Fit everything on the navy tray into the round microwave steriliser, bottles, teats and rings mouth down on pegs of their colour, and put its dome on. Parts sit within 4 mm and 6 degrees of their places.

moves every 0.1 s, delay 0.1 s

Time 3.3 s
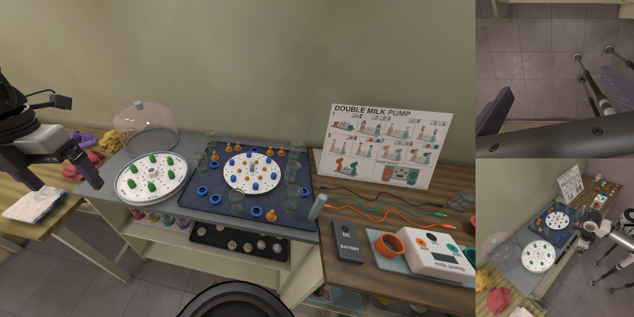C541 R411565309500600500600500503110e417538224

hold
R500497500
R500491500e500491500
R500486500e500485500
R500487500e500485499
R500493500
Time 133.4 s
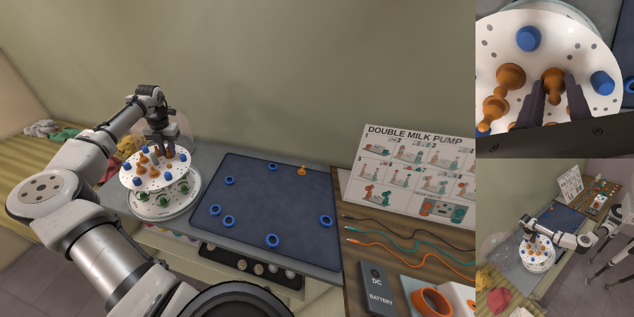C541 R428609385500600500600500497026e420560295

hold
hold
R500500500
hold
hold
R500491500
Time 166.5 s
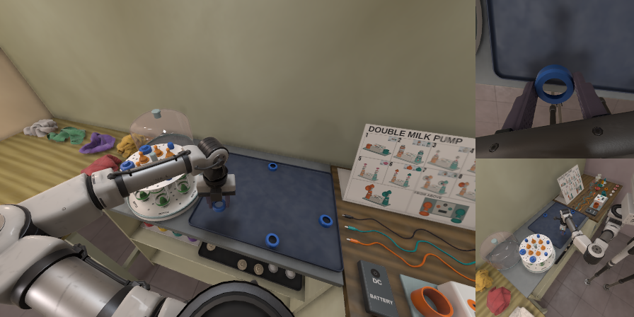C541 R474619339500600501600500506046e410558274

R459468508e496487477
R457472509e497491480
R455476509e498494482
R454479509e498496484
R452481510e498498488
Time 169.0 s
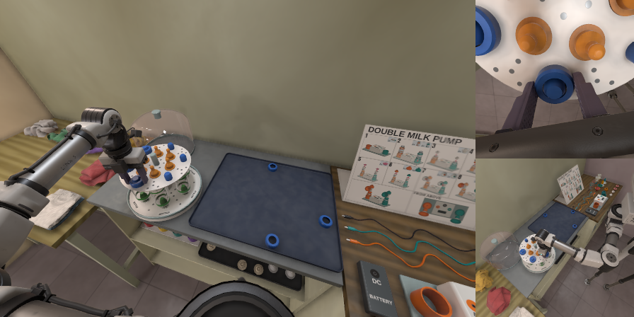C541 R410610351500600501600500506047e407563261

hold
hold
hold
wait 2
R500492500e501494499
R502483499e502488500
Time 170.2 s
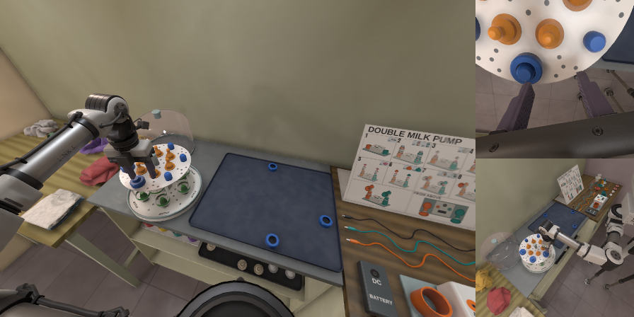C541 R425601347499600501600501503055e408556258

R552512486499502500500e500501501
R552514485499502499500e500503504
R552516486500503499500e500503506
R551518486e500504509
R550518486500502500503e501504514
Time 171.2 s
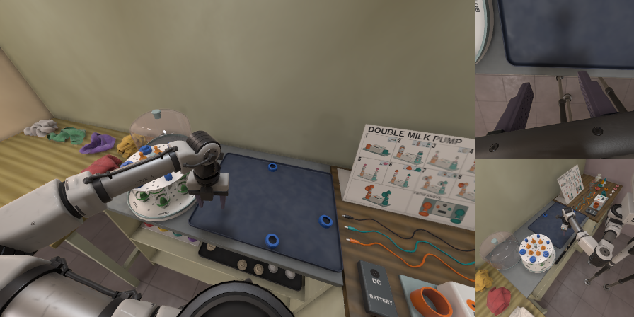C541 R481619331500600501600500495058e410558274

R549521486500502500500e514504540
R548522487500503499500e518505542
R548522487
R548523486500502500500
R547524486500502500500
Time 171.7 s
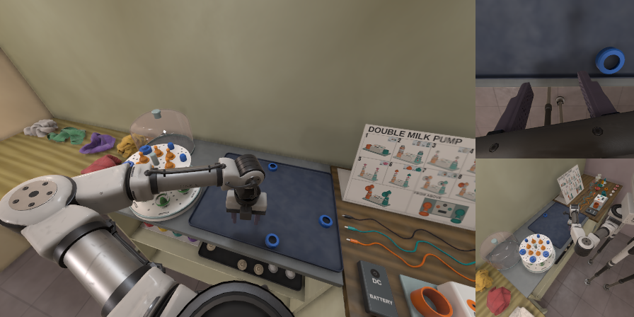C541 R507632324500600501600501491058e421561298

R544524488500502499500
R540523489500502499500e534512539
R528519492
R517514495500501500500
R508508498
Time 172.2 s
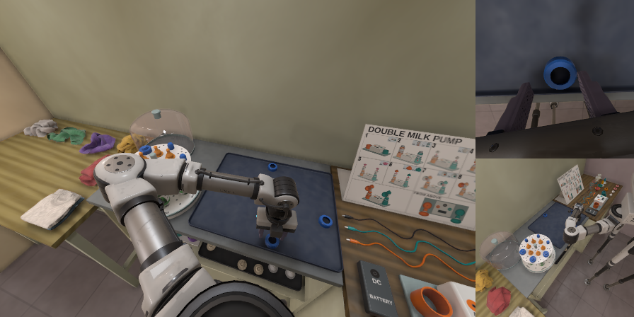C541 R526643318500600501599500488058e436567316

hold
hold
hold
R499506499
R499513499500500500495
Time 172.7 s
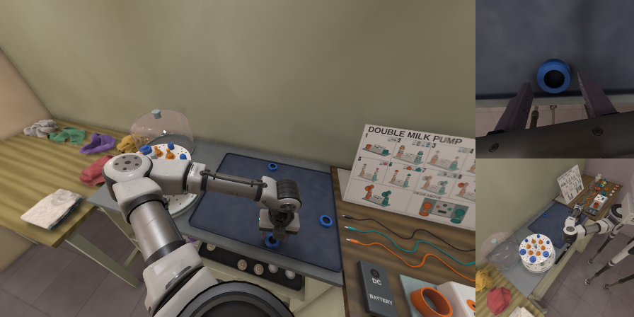C541 R526644318500600501599500488058e437568317

R500515500
R500513500500500500495
R500508500
R500503500500500500495
hold
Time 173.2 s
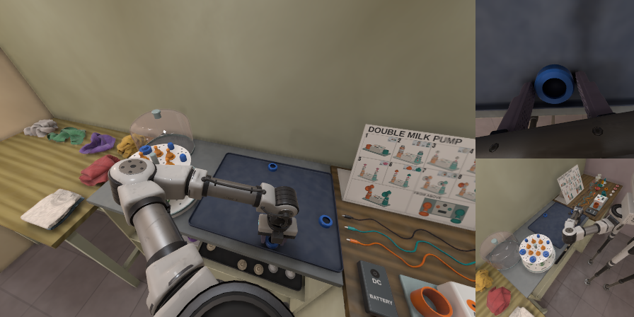C541 R526650318500600501599500488053e437572318

R500500500500500500495
hold
R500500500500500500495
hold
R500500500500500500495
R500500500500500500495
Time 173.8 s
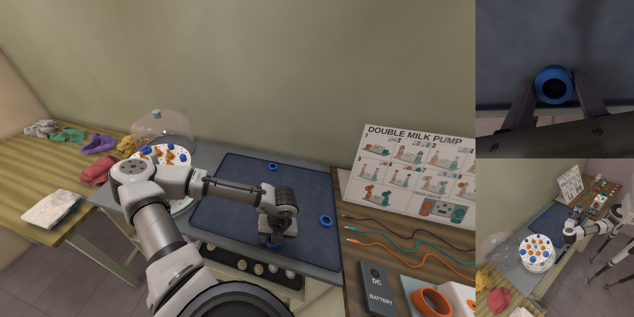C541 R526650318500600501599500488045e437572318

hold
R500500500500500500495
hold
hold
R500500500500500500504
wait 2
R499492501
R497482502
R489472508e489480488
R481466516
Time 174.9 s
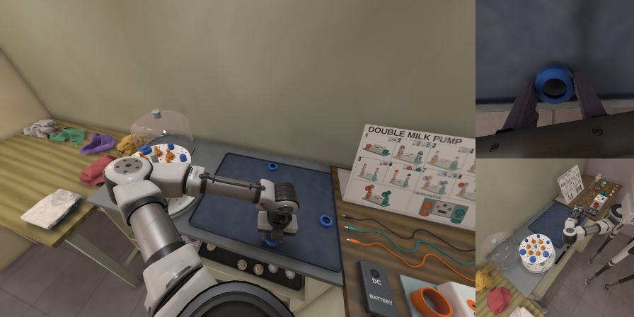C541 R523643320500600501599500488045e435567315

R473464522
R468466526
R465469528
R464471529
R463473530e485490475
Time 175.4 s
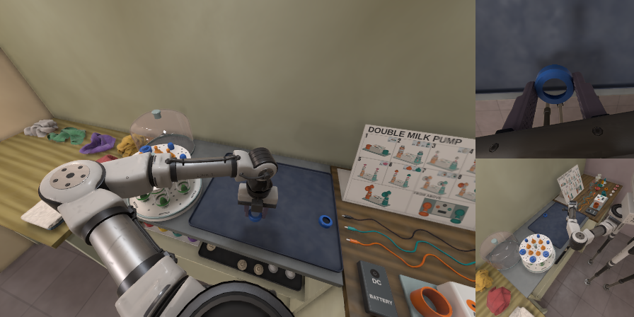C541 R504623335500600501599500488045e422559300

R462475531e488490478
R461476531500500500500e490493481
R461477531e493495486
R461479532e495497490
R461480532e497497493
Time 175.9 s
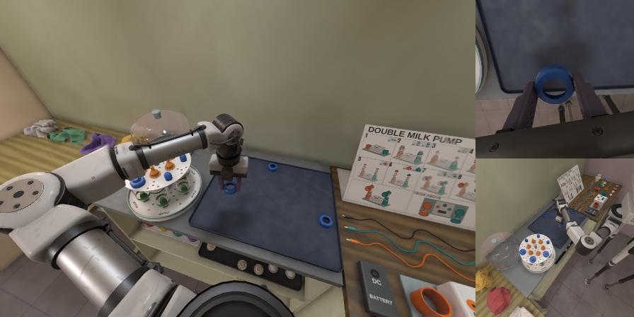C541 R483611352501600500599499488045e417556290

R460480533e499496496
R460481533e501495499
R460483533e503495503
R459484533e504497506
R459485533e505498508
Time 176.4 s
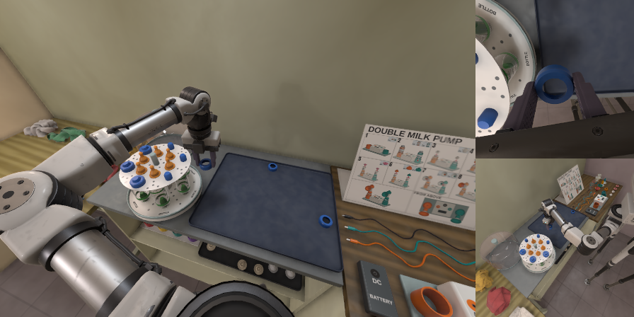C541 R461600370501600500599499488045e418554290

R459486533e508497513
R459488534e510497515
R459490534e512498518
R458492534e514500521
R458496534e517501525
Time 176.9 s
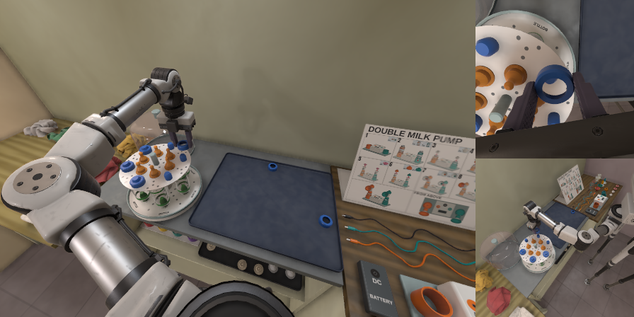C541 R440594387501600500599499488045e424553299

R461504533e519505527
R466511529e519508525
R478516519
R490517510
R497511504
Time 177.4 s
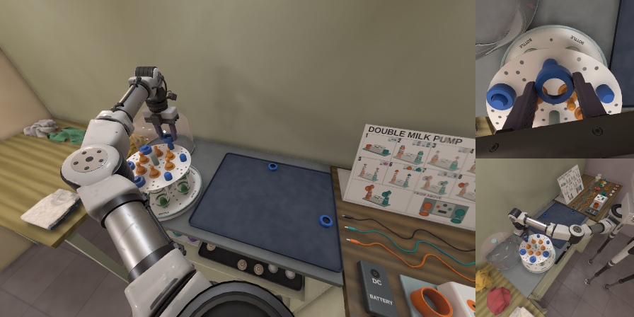C541 R425600399501600501599500488045e431557310

hold
hold
R500507501
R499513502
R499517502
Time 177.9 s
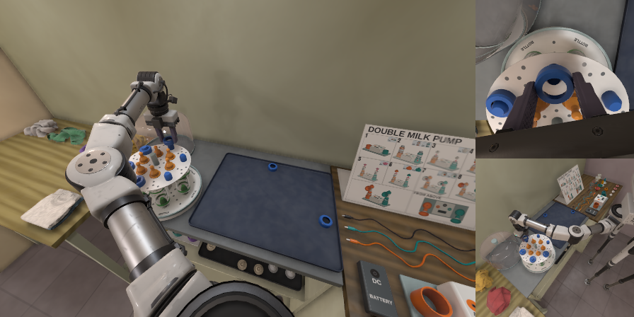C541 R425604400500600501599500488045e431559310

R500517501
R501515500
R500511500500500500510
hold
R500501500
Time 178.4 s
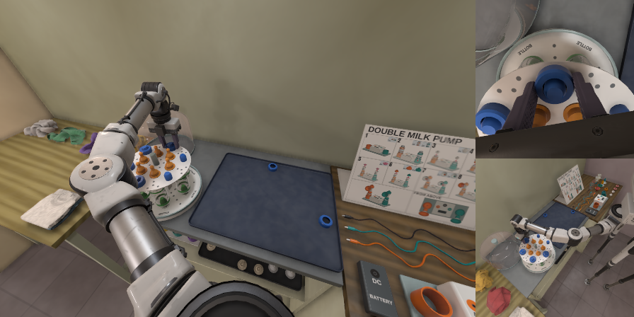C541 R425610400500600501599500488045e430563310

hold
hold
hold
hold
hold
R500492500
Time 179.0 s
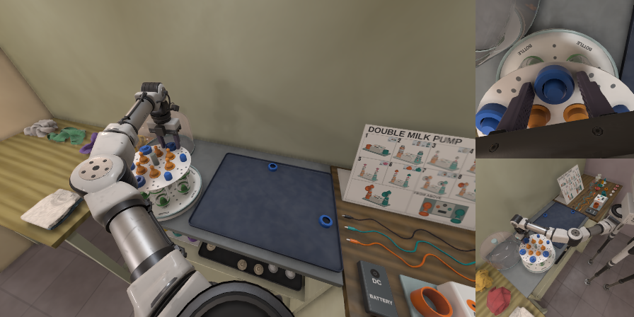C541 R425610400500600501599500488055e430563310

R502483500e503489500
R511475501e506484502
R523472502e508484504
R538481503e507490505
R549494504e507496506
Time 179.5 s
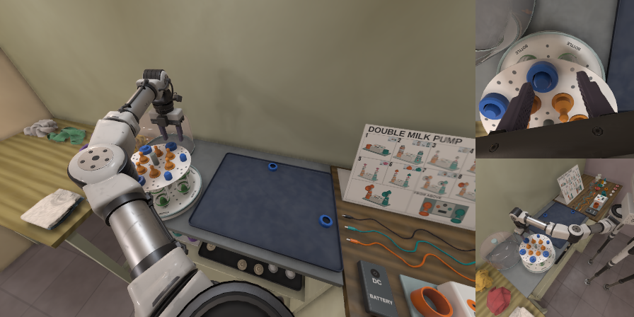C541 R437599401500600501599500488055e433556311

R553504505e508500508
R552510504e509502510
R552514504e511505512
R551516504e512507512
R551516505e514507513
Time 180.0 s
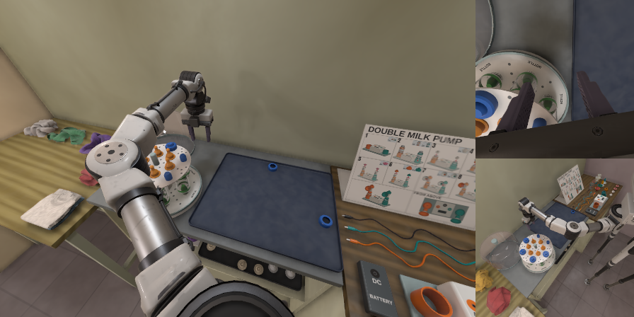C541 R466605403500600501599500488055e438558316

R550518504500500500503e516508515
R550520504e518509515
R549520504e520510516
R549521504e522510516
R549522504e523510515
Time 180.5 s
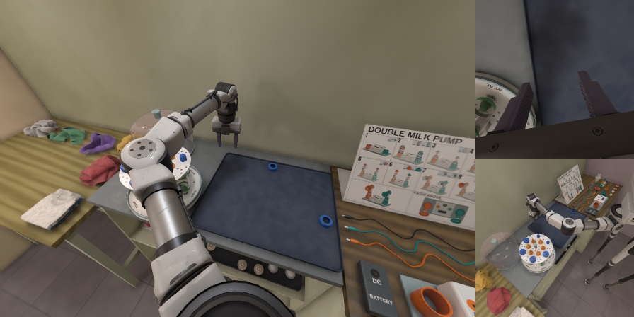C541 R490615405500600500599500488058e449563325

R549522504e526511516
R548523504e528513516
R548524504e529513514
R547525504e531511513
R547525504
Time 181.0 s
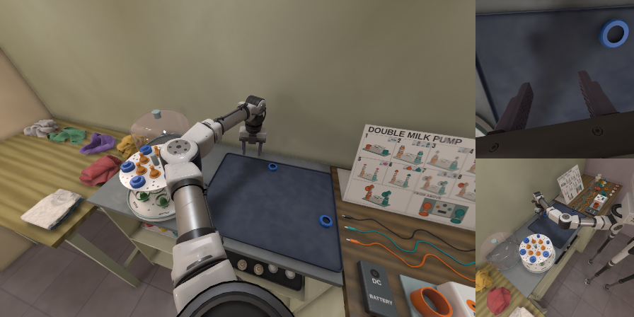C541 R517628408500600500599500488058e464569333

R546526503
R543526503
R538525503
R527521502e525510505
R516515501e515505502
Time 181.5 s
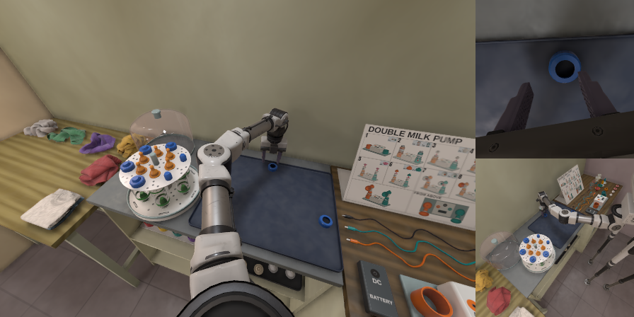C541 R538641409500600500599500488058e482577338

R507507501
hold
hold
hold
R499506500
R499512500500500500495
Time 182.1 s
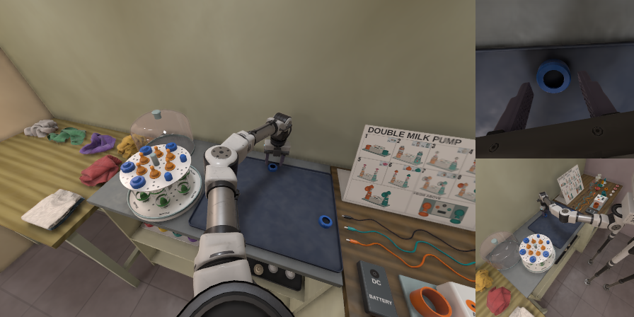C541 R540645410500600500599500488058e484579338

R499515500
R500514500500500500495
R500509500500500500495
R500503500500500500495
hold
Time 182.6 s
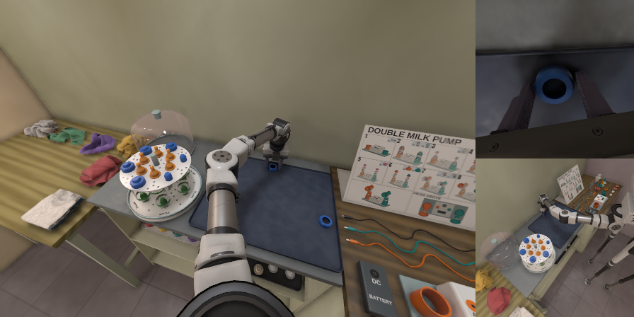C541 R539650410500600500599500488053e484582338

R500500500500500500495
hold
R500500500500500500495
hold
R500500500500500500495
R500500500500500500504
hold
R500499500
R498493499
R494485497500499500500
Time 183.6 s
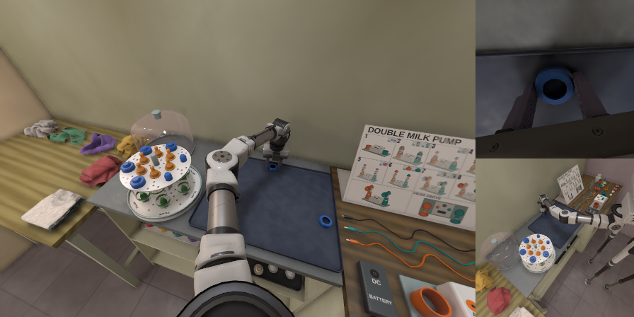C541 R539650409500600500599500488045e484581338

R484478492500498500500e478485498
R473473487500496500500
R465472483499495499500
R461473480499494499500
R458474479499494500500e455484483
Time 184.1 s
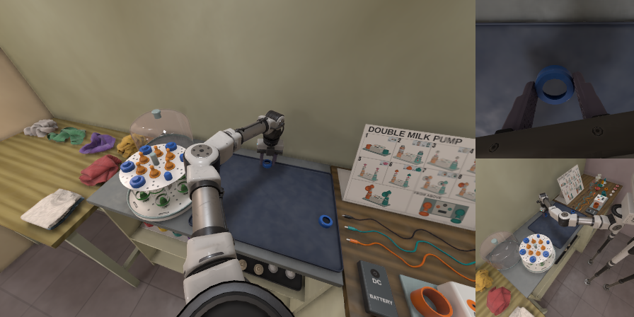C541 R527636403501600501600499494045e464573333

R457475479499494500500e457481480
R457475479500494500500
R457477479500494500500
R457478479499494500500
R457478478499494500500e466487473
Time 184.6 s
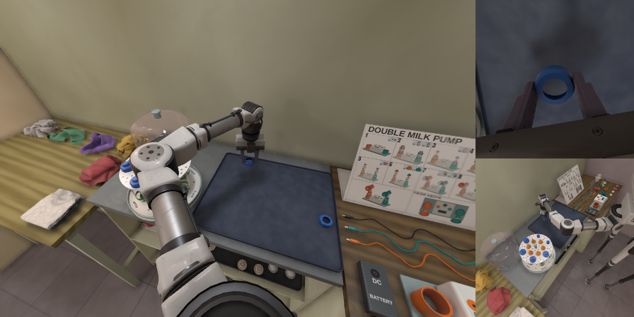C541 R501622390501600501600499507045e442565321

R456479478499494500500e468485471
R456479479500493500500
R456480479500493500500
R456481478499494500500
R456481478499494500500e476489466
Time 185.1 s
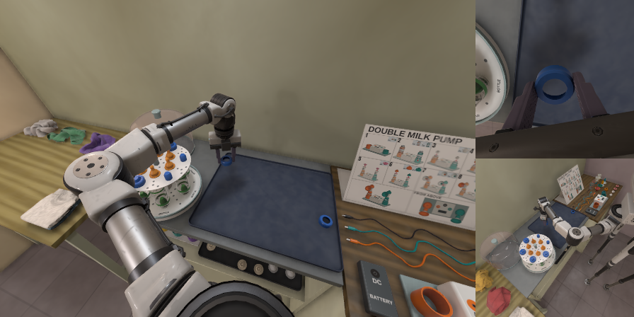C541 R479612380501600501598499518045e425559303

R456481478499494501500e479487466
R455483477500493501500e480491465
R455484478500493500500e481495464
R454485478499494500500e484495465
R455487478499494500500e486495466
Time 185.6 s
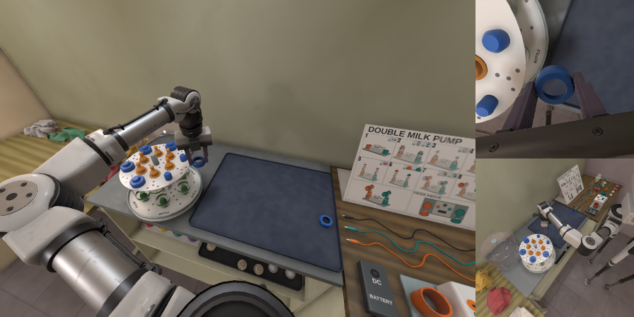C541 R452601366500600501595500530045e415555284

R457491479500494500500e488497467
R460496480500494500500
R472503486500496500500
R484508493500498501500
R494507497499499501500
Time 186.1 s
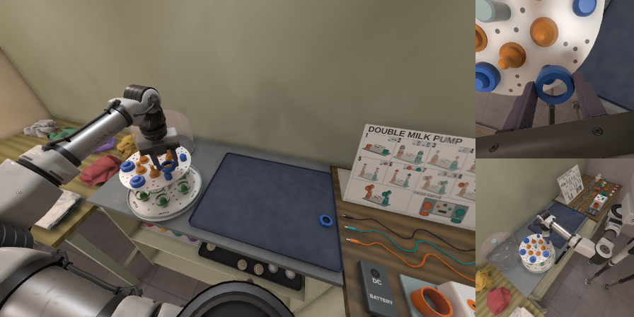C541 R435600357500600501592500539045e410556271

R498502499
hold
hold
R501506500
R501512499
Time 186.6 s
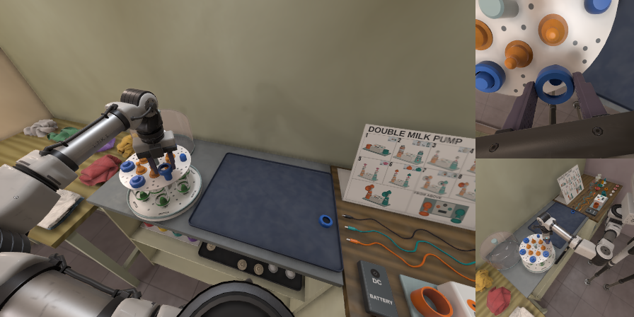C541 R435602357500600500592500539045e410556271

R501516499
R500517500e498506498
R500514500
R500509500501500500510
R500505500501500500509
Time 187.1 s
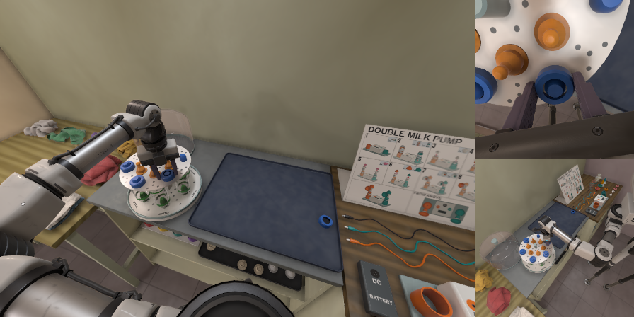C541 R435610357500600501592500539045e409560270

R500502500500500500500
hold
hold
hold
hold
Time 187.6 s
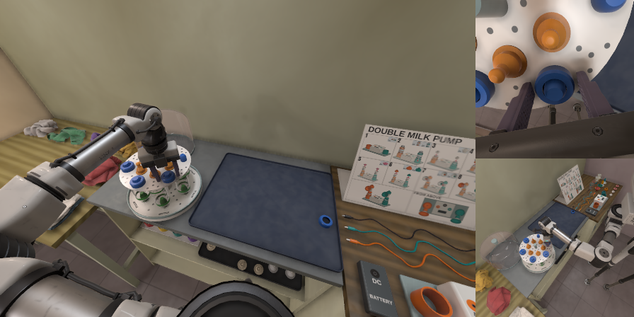C541 R435610357500600501592500539054e409560270

hold
R500492500
R502483500
R512476498
R525475496500499500500e505484505
R539485494e505486507
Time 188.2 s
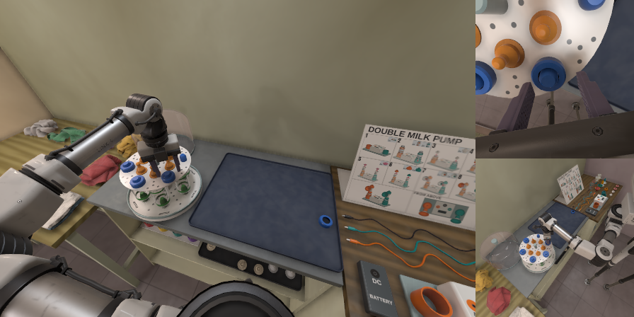C541 R442600356500600501592500540054e410555271

R549497493e505491510
R553505493500499500500e506496515
R554509492e507497518
R553510492e508498521
R553512492500499499500e510498524
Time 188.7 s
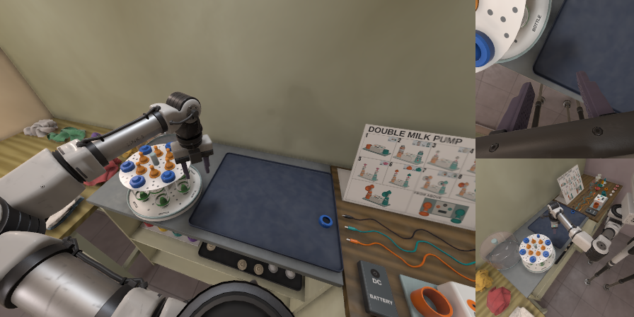C541 R468603352499600501591500541054e414552280

R553514492e512499526
R552514493500499499500e515499529
R552514493e517499531
R552515492500499500503e520499533
R552516492500499500500e523499534
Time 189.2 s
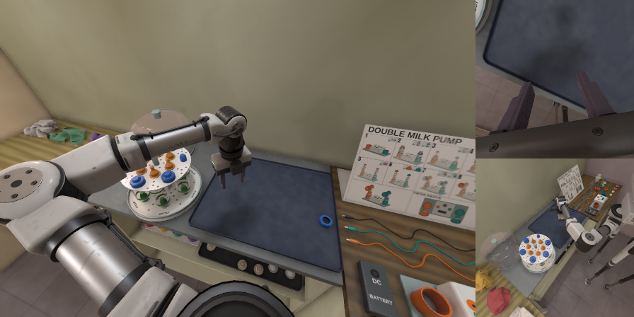C541 R497611348500600501591500543054e422551296

R551516493
R551516493500499499500
R552517492
R552517492e536502534
R551518493500499500500
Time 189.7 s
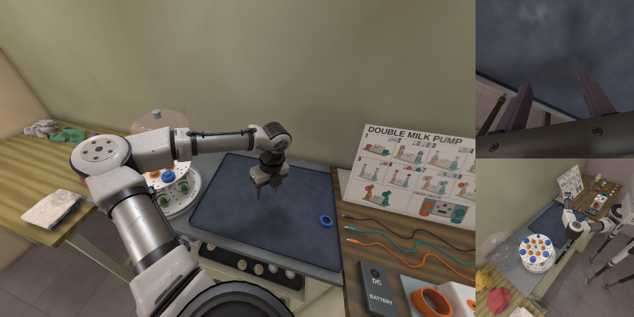C541 R525620344500600500590500544057e439553316

R551518493
R551518492500499499500
R551519493500499499500e546509526
R550520493e549508523
R550520492500499500500e548510520
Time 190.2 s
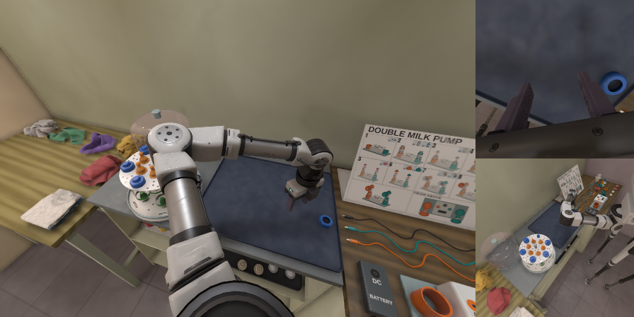C541 R553631340500600500589500545057e464557331

R549521492e549514517
R546521493e546514513
R542521494501499499500e542514509
R531517496e530510505
R518513498e518510503
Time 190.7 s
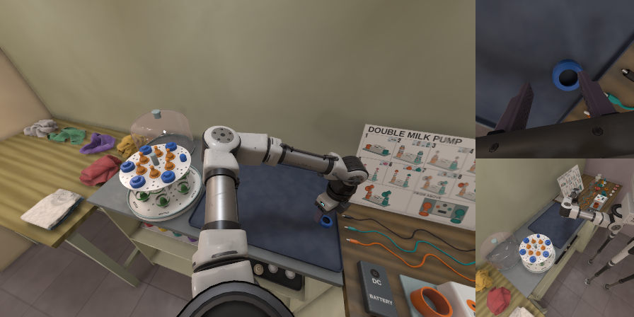C541 R576642336500600500588499547057e487564338

R508506499e509504501
Re503500500
R500500500500500500500
hold
hold
R499501501500502500500
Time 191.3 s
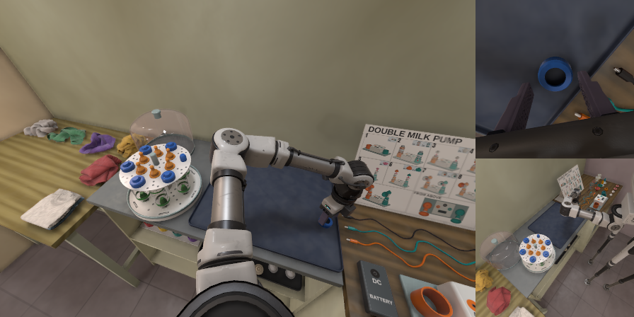C541 R578643336501600500588499547057e490565338

R500504501500504500500
R500508502500505500500
R501512502500506500495
R501513501500505500500
R501511500500502500495
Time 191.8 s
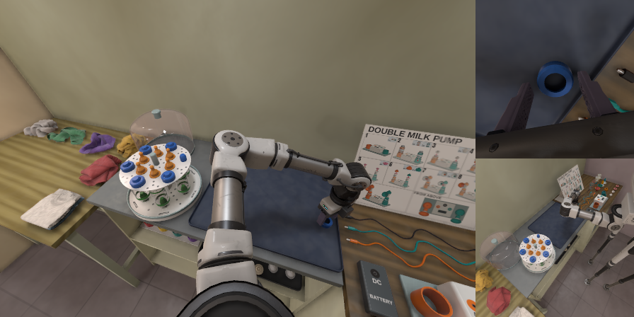C541 R578648337501600500592499539057e490568339

R500506500
R500502499500500500495
hold
R500500500
R500500500500500500495
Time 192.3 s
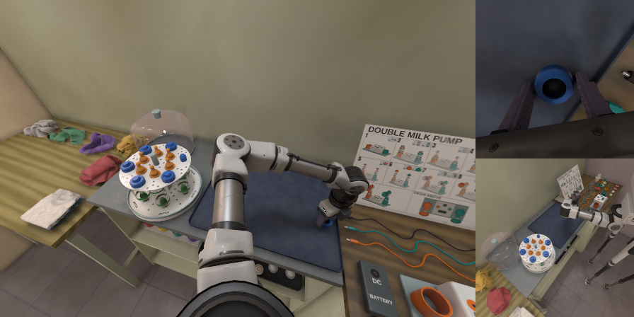C541 R578650337501600500592499539047e490569339

hold
R500500500500500500495
hold
R500500500500500500495
R500500500500500500504
R499499500
R498493500500501500500
R496486500500503500500
R490479500500508500500e488487498
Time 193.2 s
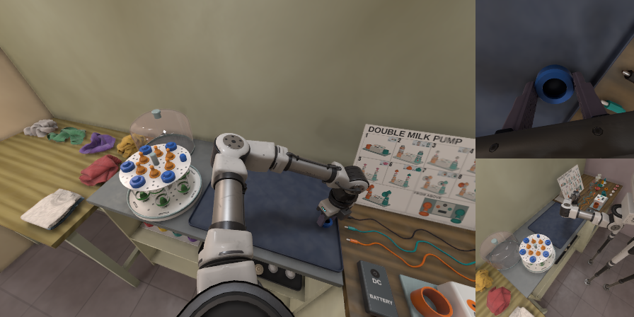C541 R578647337501600500593499537045e489568338

R484474499500513500500e482483497
R481473499500516500500e479482495
R480473499500518500500
R479474499499518500500
R478474499499518501500
